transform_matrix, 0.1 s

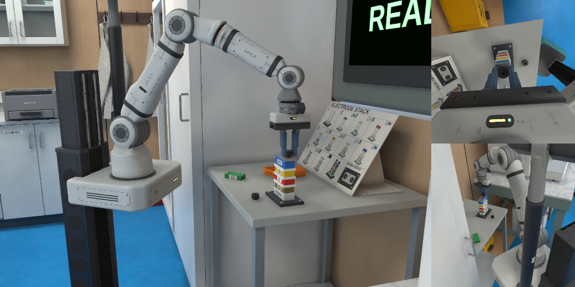R 613 0 162, 0 0 -100, -86 -52 0, 22. Base. Camera 776 -1106 430, -33 92 -21, 94 34 -2
matrix: 0.518 -0.855 -0.003 0.613 -0.855 -0.518 -0.001 0.000 -0.001 0.003 -1.000 0.162; gripper: 0.022
base: 0.000 0.000 0.000

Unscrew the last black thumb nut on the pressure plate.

matrix: 0.861 -0.509 -0.005 0.613 -0.509 -0.861 -0.005 0.000 -0.002 0.007 -1.000 0.161; gripper: 0.013
